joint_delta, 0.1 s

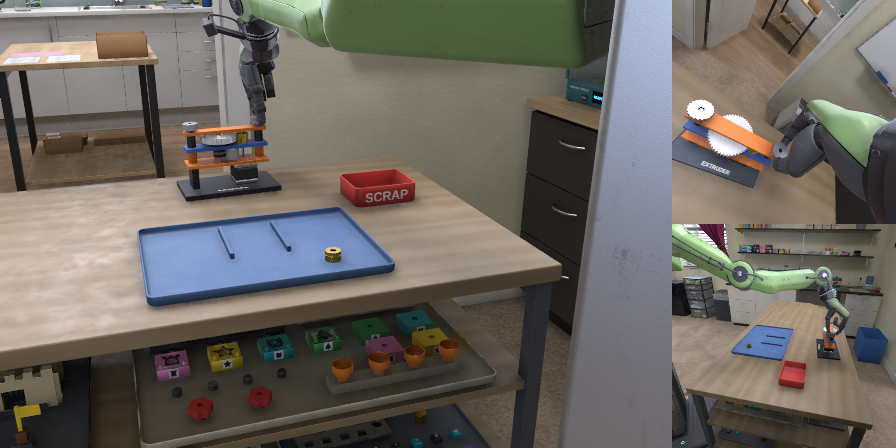R joints 52 28 41 -70 22, 642 -501 989, -16 0 -99, 72 -68 -11, 10, tips 15 29 124, 15 64 125, 7 43 66, -10 41 58. Torso joints 810. Base. Camera -136 445 1245, 51 -78 -36, -84 -54 -1

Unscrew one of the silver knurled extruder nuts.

R467490555519270490t501514496i502488497m500500499r500501499 B500500500
